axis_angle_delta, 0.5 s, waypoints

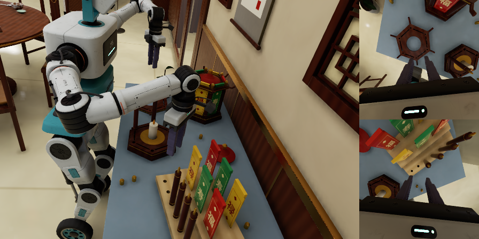R 463 -381 266, 0 1 -100, -43 -90 -1, 42. L 299 250 274, 0 0 -100, 64 -77 0, 35. Base. Camera 431 -1027 834, 4 82 -57, 99 5 15

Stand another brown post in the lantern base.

right position: 2.6 -4.6 -1.7; rotation: -0.10 -0.04 -0.99 5.7
left position: 0.0 0.0 0.0; rotation: 0.74 -0.54 0.40 0.6
base: 0.0 0.0 0.0
